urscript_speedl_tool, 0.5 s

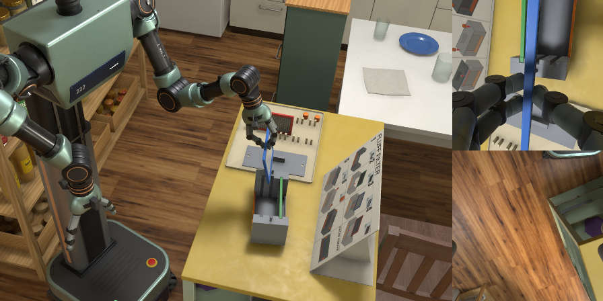R -314 1147 884, 0 100 0, 55 0 83, 126, tips 0 -75 146, 12 74 147, -12 74 147. L 168 1182 1254, 33 93 -16, -93 35 9, 2, tips 0 10 145, 12 -9 146, -12 -9 147. Base. Camera 2288, 2 70 72, 100 -4 0

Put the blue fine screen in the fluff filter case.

speedl(in_tool([-0.001, -0.001, 0.000, 0.00, 0.00, 0.00]), a=5) # right
rq_move(0) # right
set_thumb([0.000, 0.000, 0.000]) # right
set_index([0.000, 0.000, 0.000]) # right
set_middle([0.000, 0.000, 0.000]) # right
speedl(in_tool([0.153, -0.045, 0.065, -0.40, -0.13, -0.07]), a=5) # left
rq_move(255) # left
set_thumb([0.000, 0.000, 0.000]) # left
set_index([0.000, 0.000, 0.000]) # left
set_middle([0.000, 0.000, 0.000]) # left
set_base([0.000, 0.000, 0.000])
